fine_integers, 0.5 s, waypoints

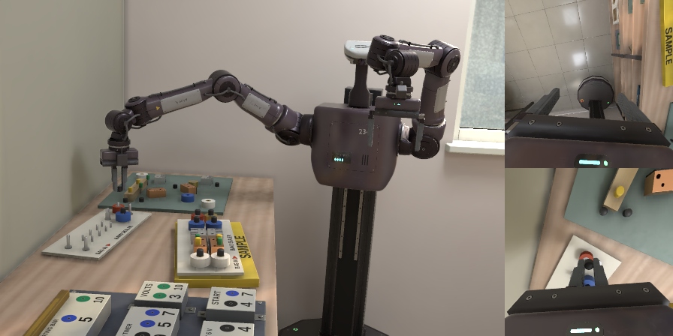R 457 -688 94, -1 0 -100, -68 74 1, 16. L 494 137 318, 0 0 -100, 0 -100 0, 110. Base. Camera 1984 175 560, -94 -26 -22, -28 96 5
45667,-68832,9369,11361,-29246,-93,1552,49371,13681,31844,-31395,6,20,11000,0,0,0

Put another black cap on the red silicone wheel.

47426,-68232,6956,10795,-29459,-87,1065,49308,13656,31871,-31406,5,6,11000,5,-4,0
